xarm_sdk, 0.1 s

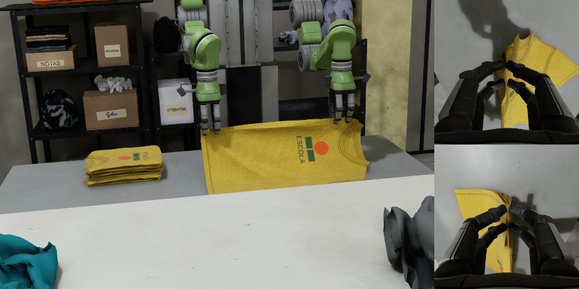R 501 -205 150, 0 0 -100, -100 0 0, 1, tips 18 -6 147, 18 11 147, -18 11 147, -18 -7 146. L 502 198 150, 0 0 -100, 100 0 0, 1, tips 18 5 146, 18 -11 146, -18 -9 147, -18 7 146. Base. Camera 2211 -393 628, -95 11 -29, 13 99 -5
right.set_servo_cartesian([501.4, -204.5, 149.9, 180.0, 0.1, -89.8])
right.set_gripper_position(9)
right.move_thumb(18.4, -6.0, 146.5)
right.move_index(18.4, 11.3, 147.0)
right.move_middle(-18.4, 10.6, 146.9)
right.move_ring(-18.4, -6.8, 146.5)
left.set_servo_cartesian([501.8, 198.2, 150.2, -179.9, -0.1, 89.8])
left.set_gripper_position(4)
left.move_thumb(18.3, 5.3, 145.8)
left.move_index(18.4, -11.4, 146.0)
left.move_middle(-18.4, -8.6, 146.6)
left.move_ring(-18.4, 7.4, 146.2)
base.move(0.0, 0.0, 0.0)

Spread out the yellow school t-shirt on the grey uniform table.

right.set_servo_cartesian([513.9, -204.0, 167.2, 179.9, 0.1, -89.8])
right.set_gripper_position(0)
right.move_thumb(18.4, 28.2, 122.0)
right.move_index(18.4, -36.6, 109.4)
right.move_middle(-18.4, -36.9, 109.5)
right.move_ring(-18.4, 37.8, 109.0)
left.set_servo_cartesian([515.0, 198.0, 167.2, -179.8, -0.1, 89.8])
left.set_gripper_position(0)
left.move_thumb(18.2, -26.7, 123.2)
left.move_index(18.4, 33.6, 111.3)
left.move_middle(-18.4, 37.7, 108.9)
left.move_ring(-18.4, -37.4, 109.6)
